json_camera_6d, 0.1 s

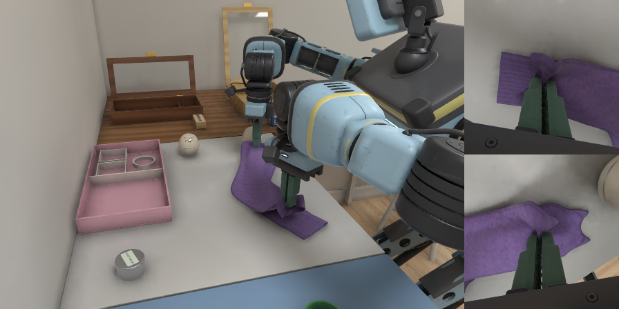R 69 -36 964, 0 90 43, 27 -42 87, 4. L 116 91 703, 0 90 44, -63 -34 70, 3. Base. Camera 452, 1 -90 -44
{"right": {"position": [0.069, -0.036, 0.964], "rotation": [-0.964, -0.118, 0.239, 0.267, -0.416, 0.869], "gripper": 0.004}, "left": {"position": [0.116, 0.091, 0.703], "rotation": [-0.775, 0.272, -0.570, -0.632, -0.340, 0.697], "gripper": 0.003}, "base": [0.000, 0.000, 0.000]}

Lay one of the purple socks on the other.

{"right": {"position": [0.087, -0.018, 0.977], "rotation": [-0.964, -0.113, 0.240, 0.266, -0.417, 0.869], "gripper": 0.000}, "left": {"position": [0.133, 0.109, 0.714], "rotation": [-0.775, 0.276, -0.568, -0.632, -0.339, 0.697], "gripper": 0.000}, "base": [0.000, 0.000, 0.000]}
